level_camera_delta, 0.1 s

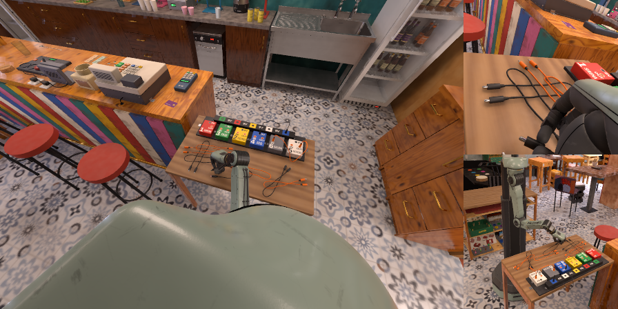R -91 778 417, -21 97 -12, -49 0 87, 0, tips 22 42 128, 25 66 131, 8 54 76, -13 51 68. Base. Head 38 57. Camera 817, 0 84 55, 100 0 0

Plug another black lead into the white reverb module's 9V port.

R500463498509509482500t501507497i501492496m500500500r500499500 B500500500 E499500
